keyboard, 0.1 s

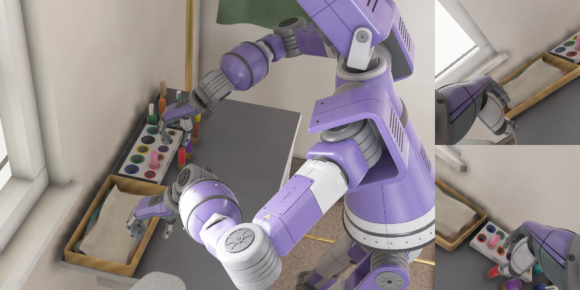R -65 1173 1458, 0 100 0, -97 0 25, 33, tips 15 23 125, 24 71 126, 6 71 126, -10 40 66. L -100 1162 1100, 0 100 1, 97 1 -25, 42, tips 15 -18 124, 21 -75 125, 4 -75 125, -12 -76 122. Base. Camera 1281, 3 63 78, 100 -4 0

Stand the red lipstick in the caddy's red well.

R> d4 f4 w1
